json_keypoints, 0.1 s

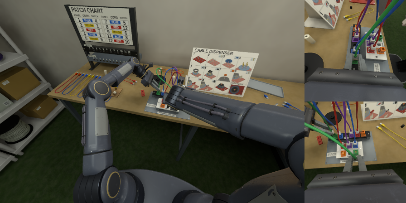R 480 -6 145, 63 -1 -77, -1 -100 0, 16. L 651 116 87, -1 -74 -67, -100 1 0, 16. Base. Camera 51 19 593, 66 15 -73, 22 -97 0
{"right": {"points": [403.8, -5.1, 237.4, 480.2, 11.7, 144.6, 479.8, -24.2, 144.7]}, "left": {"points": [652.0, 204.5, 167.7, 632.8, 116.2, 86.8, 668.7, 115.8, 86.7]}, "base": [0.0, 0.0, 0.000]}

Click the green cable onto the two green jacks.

{"right": {"points": [403.7, -5.2, 237.4, 480.0, 3.7, 144.7, 479.8, -16.3, 144.7]}, "left": {"points": [651.4, 204.2, 165.8, 639.9, 116.3, 84.4, 659.9, 115.9, 84.4]}, "base": [-0.1, -0.1, 0.000]}
